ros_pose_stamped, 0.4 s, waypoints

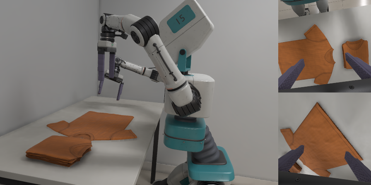R 542 -266 921, 2 51 -86, -74 -57 -35, 128. L 431 95 1092, 0 0 -100, 0 100 0, 128. Base. Camera 76 1053 1213, 19 -96 -18, -98 -21 6
right_pose: {position: {x: 0.5422, y: -0.2661, z: 0.9214}, orientation: {x: -0.880, y: 0.394, z: 0.100, w: 0.243}}
right_gripper: {position: 0.1280}
left_pose: {position: {x: 0.4306, y: 0.0946, z: 1.0918}, orientation: {x: 0.000, y: 1.000, z: 0.000, w: 0.001}}
left_gripper: {position: 0.1280}
base: {forward: 0.0000, left: 0.0000, turn_left: 0.000}

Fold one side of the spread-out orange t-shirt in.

right_pose: {position: {x: 0.5574, y: -0.2560, z: 0.9309}, orientation: {x: -0.822, y: 0.552, z: 0.090, w: 0.108}}
left_pose: {position: {x: 0.4303, y: 0.0947, z: 1.0915}, orientation: {x: 0.000, y: 1.000, z: 0.000, w: 0.000}}
base: {forward: -0.0002, left: 0.0000, turn_left: 0.000}
